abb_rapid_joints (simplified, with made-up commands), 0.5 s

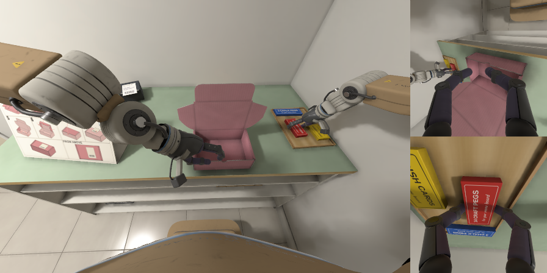R joints 96 44 -122 56 -46 14 15, 556 -476 22, 34 3 -94, -10 99 0, 50, tips 0 -32 146, 0 35 146. L joints 107 19 -93 131 -50 -12 112, 294 -31 182, 14 -62 -77, 5 78 -62, 24, tips 0 21 146, 0 -20 147. Torso joints 460. Base. Head -2 51. Camera 101 -4 524, 63 -2 -78, -3 -100 0
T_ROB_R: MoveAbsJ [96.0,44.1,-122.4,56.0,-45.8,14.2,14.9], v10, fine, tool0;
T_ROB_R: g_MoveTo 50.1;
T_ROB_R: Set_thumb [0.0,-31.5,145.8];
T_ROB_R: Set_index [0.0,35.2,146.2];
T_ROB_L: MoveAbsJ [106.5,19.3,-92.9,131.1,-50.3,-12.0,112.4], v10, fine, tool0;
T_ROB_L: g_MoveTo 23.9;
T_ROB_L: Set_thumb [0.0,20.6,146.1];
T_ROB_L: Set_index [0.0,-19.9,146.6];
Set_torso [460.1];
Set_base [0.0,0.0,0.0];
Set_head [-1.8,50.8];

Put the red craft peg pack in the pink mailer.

T_ROB_R: MoveAbsJ [99.0,44.8,-122.2,57.6,-48.6,14.0,14.7], v30, fine, tool0;
T_ROB_R: g_MoveTo 33.6;
T_ROB_R: Set_thumb [0.0,-14.1,140.8];
T_ROB_R: Set_index [0.0,8.9,139.1];
T_ROB_L: MoveAbsJ [106.5,19.3,-92.9,131.2,-50.3,-12.0,112.5], v10, fine, tool0;
T_ROB_L: g_MoveTo 24.1;
T_ROB_L: Set_thumb [0.0,20.5,146.1];
T_ROB_L: Set_index [0.0,-19.6,146.4];
